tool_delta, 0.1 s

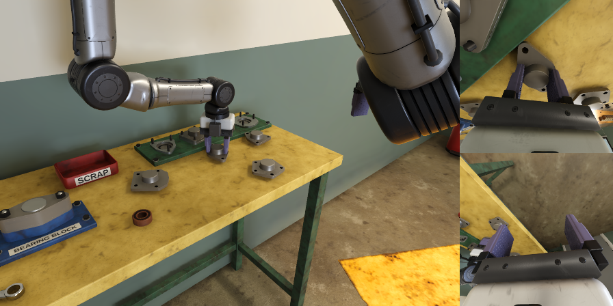R 307 242 611, 0 100 0, 34 0 -94, 94. L -30 443 863, 0 100 0, 99 0 -14, 42. Base. Camera 1323, 1 47 88, 100 -2 0

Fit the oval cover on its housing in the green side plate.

R500500500 L510499470500500500488 B500500500
